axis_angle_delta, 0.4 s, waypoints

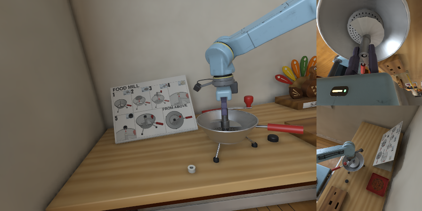R 461 313 150, 1 -1 -100, 91 -40 1, 21. Camera -31 531 338, 96 3 -26, -2 -99 -17

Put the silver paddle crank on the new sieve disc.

position: -0.2 0.1 -2.4; rotation: -0.07 0.91 0.41 0.2; gripper: 1.2
